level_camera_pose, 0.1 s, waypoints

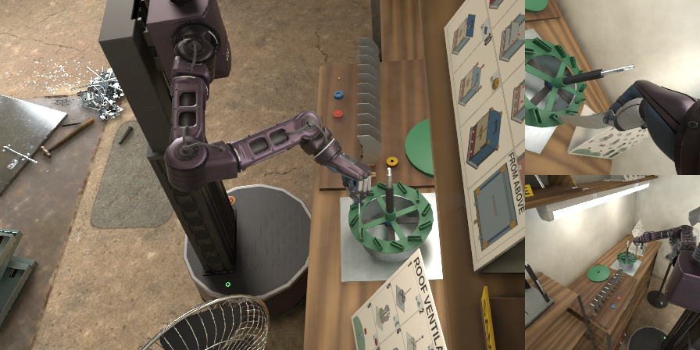R 15 1133 806, 1 85 -53, 97 -13 -19, 0, tips 12 34 104, 14 44 105, 6 38 54, -8 36 48, -18 34 44. Base. Camera 1356, -14 77 62, 98 18 0
R504783452501585447597487481000t500500500i500500500m500500500r500500500l500500500 B500500500

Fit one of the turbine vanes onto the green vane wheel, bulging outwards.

R504783452502584446596484479000t502509497i501492497r500498501
